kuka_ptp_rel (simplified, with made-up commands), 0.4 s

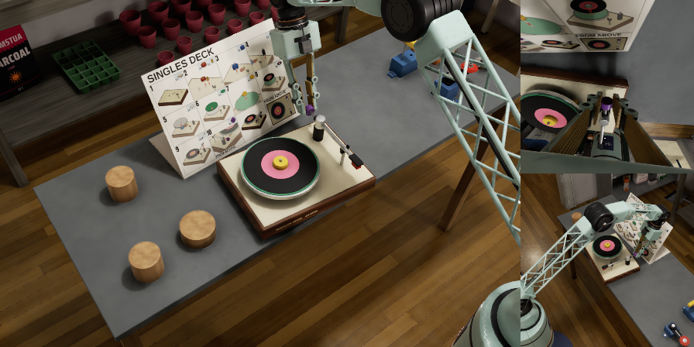R joints 1 52 65 2 87 5, 869 0 139, -42 4 -91, -10 -99 0, 26. Torso joints 159. Camera 0 806 1207, 52 -38 -76, -58 -81 1

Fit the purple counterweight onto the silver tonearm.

PTP_REL {A1 -0.05, A2 -0.31, A3 0.69, A4 0.01, A5 -0.38, A6 0.03}
GRIP(20.9)
